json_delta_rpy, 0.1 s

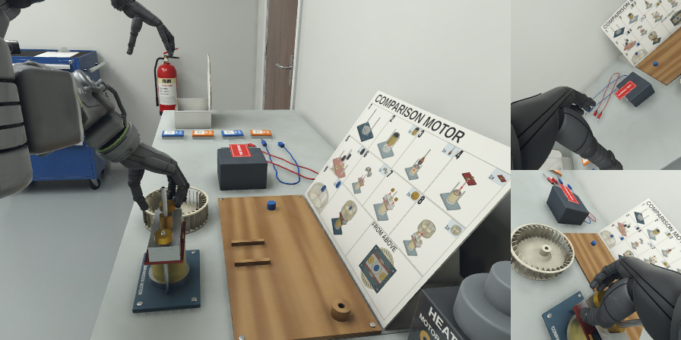R 422 -12 972, 1 0 -100, 91 42 1, 33, tips 13 18 104, 18 61 106, 3 65 106, -11 65 103, -23 63 91. L 385 421 1169, 0 0 -100, -100 0 0, 81, tips 13 10 103, 18 -89 104, 3 -90 105, -11 -90 102, -24 -88 86. Base. Camera 487 -562 1266, 16 90 -40, 99 -16 4

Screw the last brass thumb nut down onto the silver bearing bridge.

{"right": {"position": {"x": 1.6, "y": -5.2, "z": 0.2}, "grip": 0.38}, "left": {"position": {"x": 0.1, "y": 0.3, "z": -0.1}}, "base": {"forward": 0.3, "left": 0.1, "turn_left": 0.0}}
